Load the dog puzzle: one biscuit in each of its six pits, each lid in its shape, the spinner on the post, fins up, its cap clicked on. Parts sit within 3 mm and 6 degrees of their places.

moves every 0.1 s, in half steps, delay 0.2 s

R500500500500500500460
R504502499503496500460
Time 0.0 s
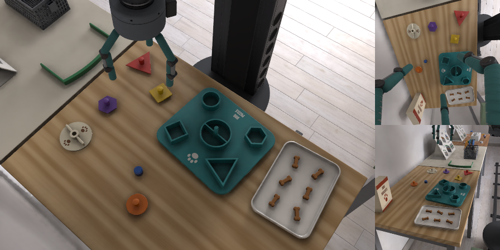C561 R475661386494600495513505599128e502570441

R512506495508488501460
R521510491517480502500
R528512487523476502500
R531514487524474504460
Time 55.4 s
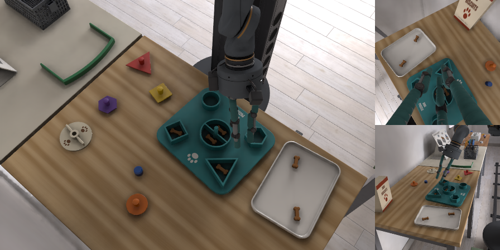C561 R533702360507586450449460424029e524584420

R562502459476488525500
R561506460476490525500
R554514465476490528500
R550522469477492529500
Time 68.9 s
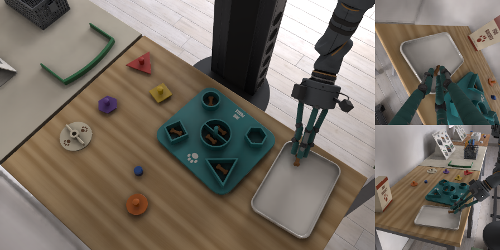C561 R575728364477566428480425438019e584620423

R475464510513466510500
R475474510518468509500
R475484510520470509500
R478492508522472508500
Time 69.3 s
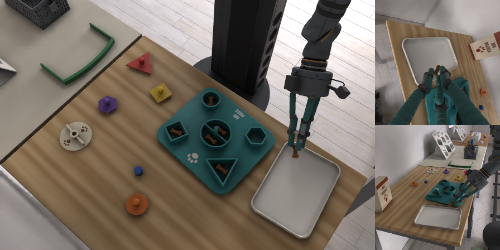C561 R571720366488569429498428430019e575610423

R481496508522472508500
R481496508522470508500
R481498508521468506500
R479498509521468506500
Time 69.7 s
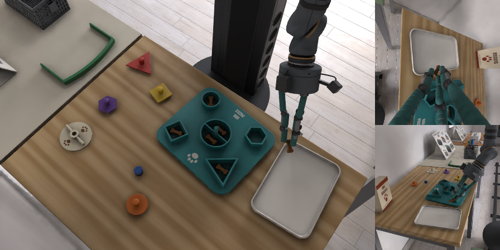C561 R566717368497579439519440422019e563601420

R476500509518468506500
R475502510518468506500
R476502509518468506500
R478500511516468507500
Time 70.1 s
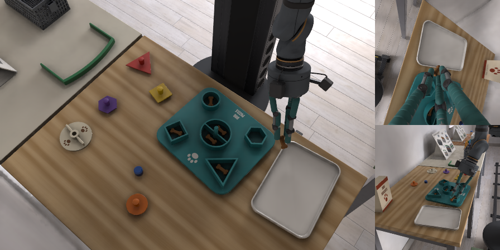C561 R562717370505587451541454421019e551595418

R478502511515468509500
R476502509515470509500
R476502509515472511500
R479502507515480511500
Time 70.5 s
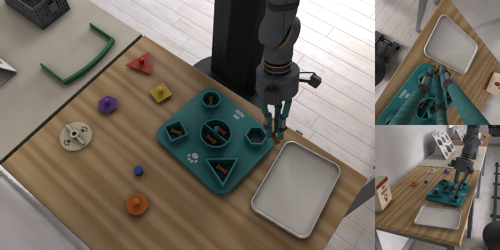C561 R557717372510593464562466429019e541593416

R487502506515488511500
R490502503513492510500
R489504506513494510500
R486506511519490507500
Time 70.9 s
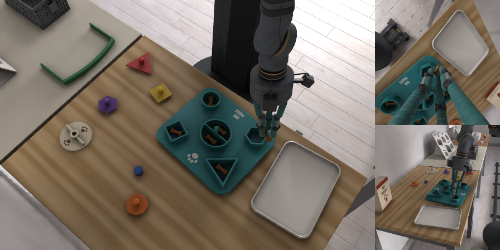C561 R552717374508597477575479437019e540591412

R482506515525486508500
R480504511523488509500
R484502506518492509500
R491502502509496505500
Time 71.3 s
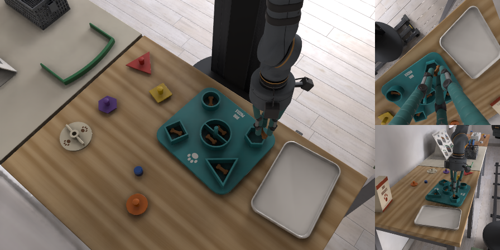C561 R550718376504600491581492442019e543591407

hold
hold
hold
hold
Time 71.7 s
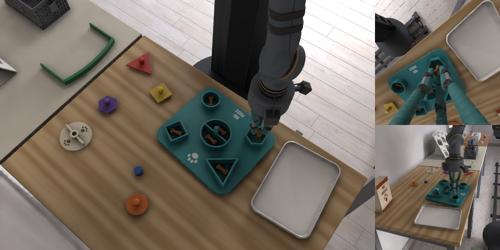C561 R547719377500600500583500444019e543593406

hold
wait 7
R503512500
R506526501
R506530498
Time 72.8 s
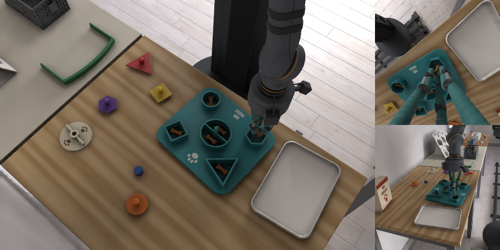C561 R547719377500600500583500444019e543593406

R506528498
R506526498
R503524497
R502516499
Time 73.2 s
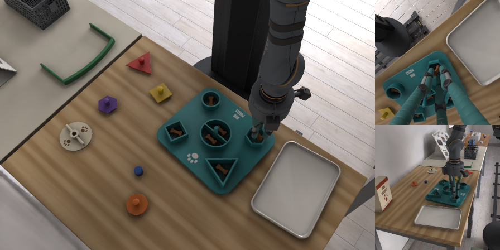C561 R549725376500600500583500444019e545598403

R502506499500498500510
R502502499500498500504
hold
hold
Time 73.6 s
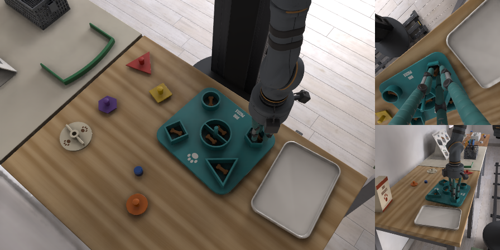C561 R549728376500600500584500445022e545601401

hold
hold
hold
R497478503500502497511
R492458509499506496500
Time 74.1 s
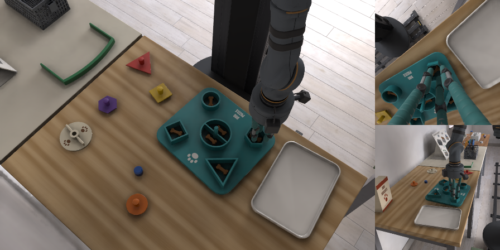C561 R549728376500600500584500445023e545601401

R481462518496518493500
R472478526494530492500
R465488529493536495500
R464488532494536499500
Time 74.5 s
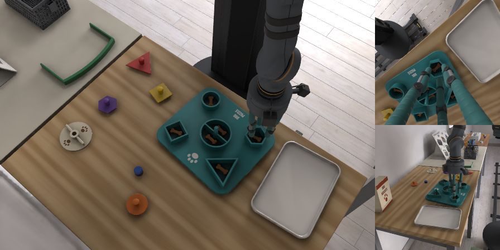C561 R547721378503600498580496440034e542595405

R466488534494536502500
R464490532493534501500
R468494527493528501500
R471496524494522499500
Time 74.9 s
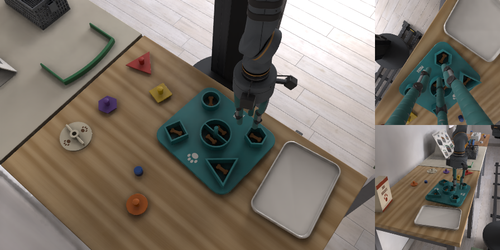C561 R540719385503600492560491421034e536589409

R478496521496518498500
R479496522495520497500
R472494526493528495500
R464494532492532494500
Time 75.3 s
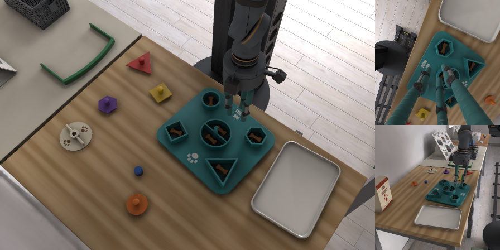C561 R533717390501599486545487412034e530587415

R464496535493534495500
R466496534495536494500e464500551
R464498532496536495500e466500549
R462500536497536497500e472502544
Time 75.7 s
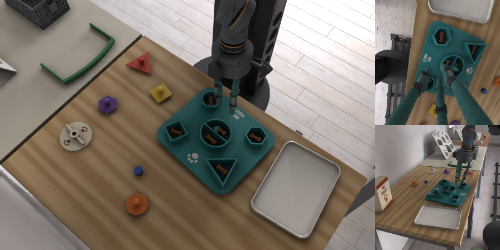C561 R526716397500598480523481405034e522587425

R461500537496536498500e479500538
R460500536496536501500
R460502536497536503500
R461500535497536503500
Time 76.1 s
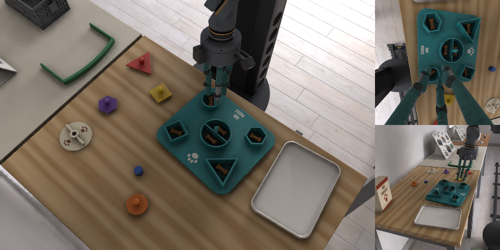C561 R518716404497597477495477403034e516587435

R460500536495536504500
R460500536495536507500
R462502536495536507500
R463502533494536508500e509508524
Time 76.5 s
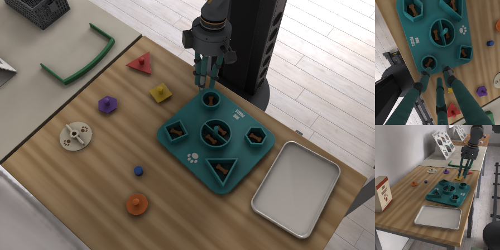C561 R509716412489596476469473409034e515587440

R461500535493536511500e510508525
R462500536493536511500
R463500533492534509500e511512517
R463502531492534512500e514514517
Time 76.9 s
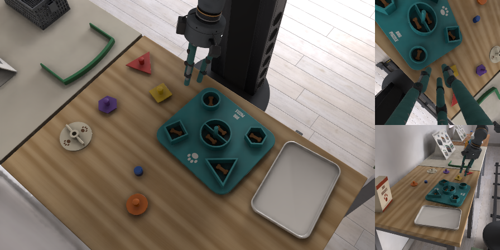C561 R501716419476594476447467422034e516588444

R463502533492534512500e518520506
R464502532490534513500
R466504531490532513500
R464504532490532513500
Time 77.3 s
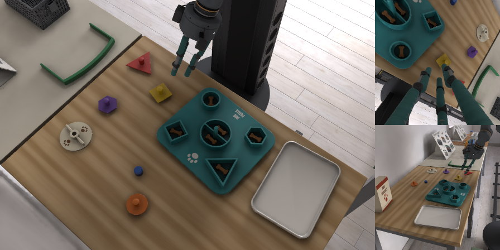C561 R493716427463590478432457440034e518591447

R461506537490534510500
R458508540491534508500
R453512544494536505500
R449514548494536502500
